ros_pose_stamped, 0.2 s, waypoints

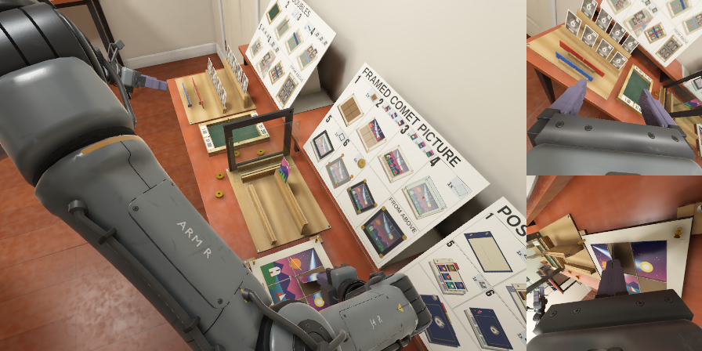R 318 -463 53, 20 57 -80, -43 -68 -60, 0. L 394 327 172, 80 -26 -53, -8 -94 34, 94. Base. Camera 19 -565 807, 43 45 -78, 71 -70 -1
right_pose: {position: {x: 0.3177, y: -0.4629, z: 0.0534}, orientation: {x: -0.916, y: 0.241, z: -0.023, w: 0.319}}
right_gripper: {position: 0.0000}
left_pose: {position: {x: 0.3940, y: 0.3268, z: 0.1719}, orientation: {x: 0.875, y: 0.043, z: 0.451, w: 0.172}}
left_gripper: {position: 0.0940}
base: {forward: 0.0000, left: 0.0000, turn_left: 0.000}

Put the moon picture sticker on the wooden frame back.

right_pose: {position: {x: 0.3232, y: -0.4595, z: 0.0534}, orientation: {x: -0.926, y: 0.201, z: -0.009, w: 0.320}}
left_pose: {position: {x: 0.3943, y: 0.3269, z: 0.1719}, orientation: {x: 0.875, y: 0.043, z: 0.451, w: 0.172}}
